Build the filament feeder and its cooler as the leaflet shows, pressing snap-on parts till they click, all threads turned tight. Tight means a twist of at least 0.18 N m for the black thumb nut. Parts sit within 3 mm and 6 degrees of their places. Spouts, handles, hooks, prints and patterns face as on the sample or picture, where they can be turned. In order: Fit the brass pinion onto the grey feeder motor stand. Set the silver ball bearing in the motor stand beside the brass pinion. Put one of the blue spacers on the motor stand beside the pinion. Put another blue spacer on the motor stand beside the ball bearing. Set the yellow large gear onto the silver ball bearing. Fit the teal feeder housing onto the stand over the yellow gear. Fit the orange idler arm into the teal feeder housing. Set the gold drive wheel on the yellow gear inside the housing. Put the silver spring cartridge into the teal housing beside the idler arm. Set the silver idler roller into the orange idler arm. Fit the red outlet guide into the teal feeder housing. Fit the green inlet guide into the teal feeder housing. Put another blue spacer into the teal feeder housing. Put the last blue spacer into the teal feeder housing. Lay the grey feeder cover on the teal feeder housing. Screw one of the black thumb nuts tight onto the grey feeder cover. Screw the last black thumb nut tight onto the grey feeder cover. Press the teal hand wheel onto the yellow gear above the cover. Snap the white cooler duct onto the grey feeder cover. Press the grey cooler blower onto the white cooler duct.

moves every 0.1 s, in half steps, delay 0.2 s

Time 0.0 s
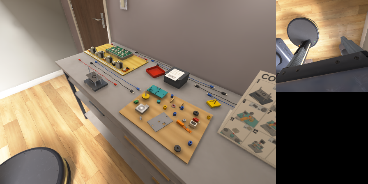C543 R387572263500600500580500440110e320477299

hold
B501498500
B503493500
B506486500
B510479500
B513472500
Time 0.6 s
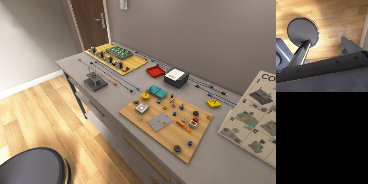C543 R389572262500600500580500440110e321477299

B515466500
R502500500 B518460500
B520454501
B522450501
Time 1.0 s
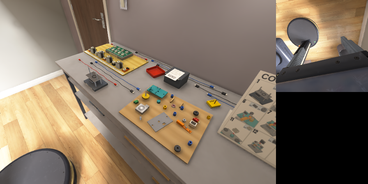C543 R403572259500600500580500440110e334477296

B524446500
B526443500
B528439500
B528439501
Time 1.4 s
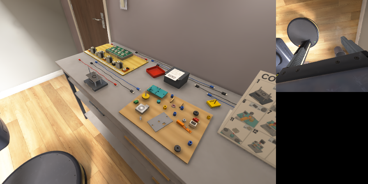C543 R428572254500600500580500440110e357477291

B528436501
B528435500
B528437500
B529437501
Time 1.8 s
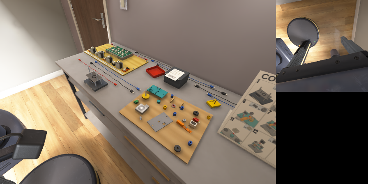C543 R458572248500600500580500440110e387477285

B528439501
B526441500
B524445500
B523449500
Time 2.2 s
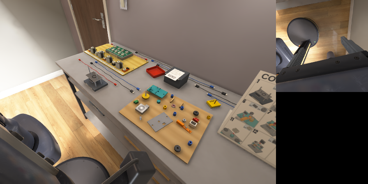C543 R488572241500600500580500440110e417477278

B521454500
B518459500
B516464501
B513471501
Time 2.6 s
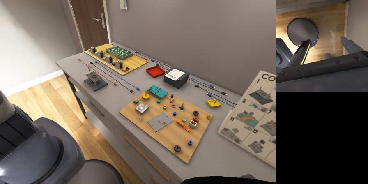C543 R511572236500600500580501440110e441477273

B510477500
B507484500
B504491500
hold
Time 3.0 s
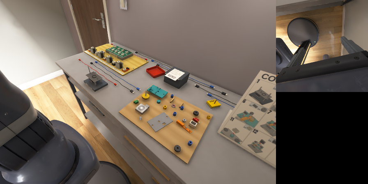C543 R524572233500600500580501440110e455477270

hold
hold
R500506500e500506500
R500520500e500520500
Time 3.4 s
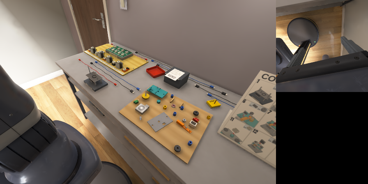C543 R525572233500600500580500440110e458477269

R500536502e500534500
R500548502e502542498
R500548500e502542498
R500544500e502542498
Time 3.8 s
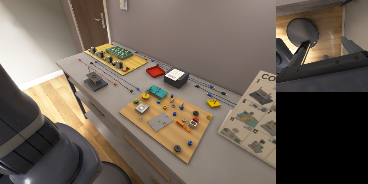C543 R525578233500600500580500440110e458482269

R500540500e500540500
R500538502e500540500
R500536502e498540502
R500532502e496540501
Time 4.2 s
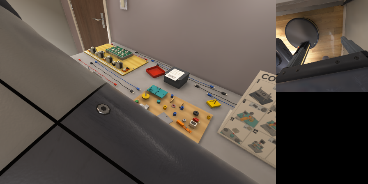C543 R525588233500600500580501440110e459491269

R500520500e495532503
hold
hold
hold
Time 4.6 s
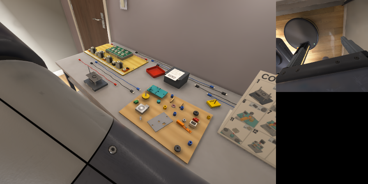C543 R525594233500600500580500440110e458499269

hold
hold
R507502516500496500460
R516506532498490502460
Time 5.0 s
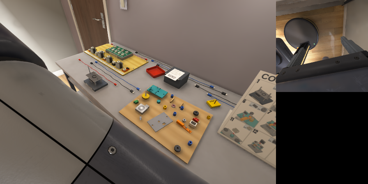C543 R525594233500600500580500440110e458499269

R524508545498484502460
R532510557498480502460
R540514571498476502460
R546516580496472501460
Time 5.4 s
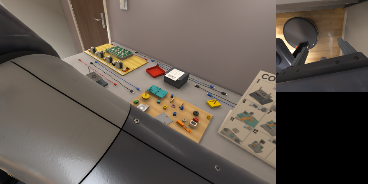C543 R530595241499600499585500448086e459500271

R551516587496470501460
R551516587496470501462
R549518587496470501500
R549518587496470501500
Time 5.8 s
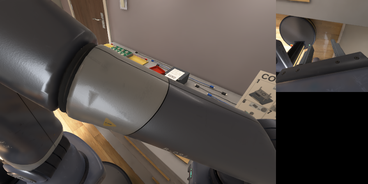C543 R540599258498600495594501467050e466501275

R551518587496470499500
R551518587496470499500
R549516587496470499500
R549518587496470499500
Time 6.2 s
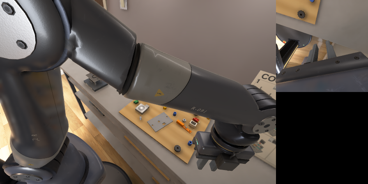C543 R552603277498600491599501490025e476505281

R551518587496470499500
R551520587496470499500
R551520587496470499500
R549520585496470499500
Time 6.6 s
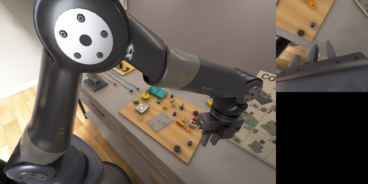C543 R563607297501599487599501513025e486511290

R549520585496470497500
R551520585496470497500
R551524585496470497500
R547526582496470497500
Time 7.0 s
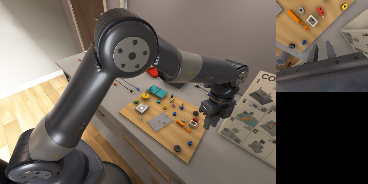C543 R575612316505599484594501535025e496521300

R543526575498474498500
R537526562498478498500
R523522539498486498500
R511514518500494498500
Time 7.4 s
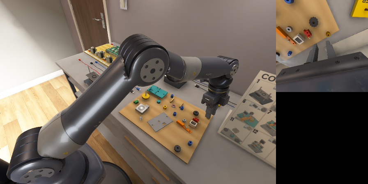C543 R585618333509598483584502554025e504535311

R503504507
hold
hold
hold
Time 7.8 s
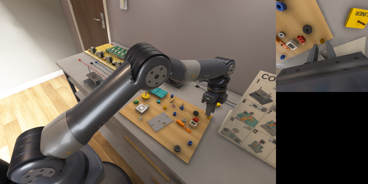C543 R588621337511598483581501558025e507541314

R498498498
hold
R499496496
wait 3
R501514496500498500500
R503530494
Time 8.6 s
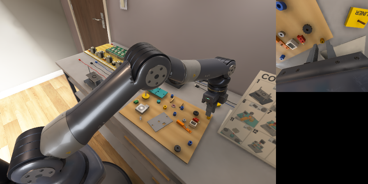C543 R588621337511598483581501558025e507540314

R503532494
R498524498
R498514498
R498504500
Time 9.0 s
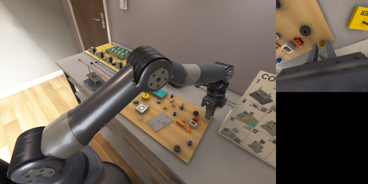C543 R589626336511598483581501559025e508543314

hold
hold
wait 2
R498498498498500500474
hold
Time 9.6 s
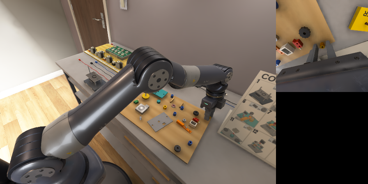C543 R589628336511598483581501559025e508543314

hold
hold
hold
hold
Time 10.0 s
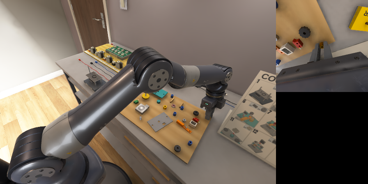C543 R589628336511598482581502559012e508543314

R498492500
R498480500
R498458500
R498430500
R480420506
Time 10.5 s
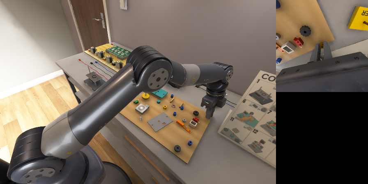C543 R589625336511598482581502559012e508543314

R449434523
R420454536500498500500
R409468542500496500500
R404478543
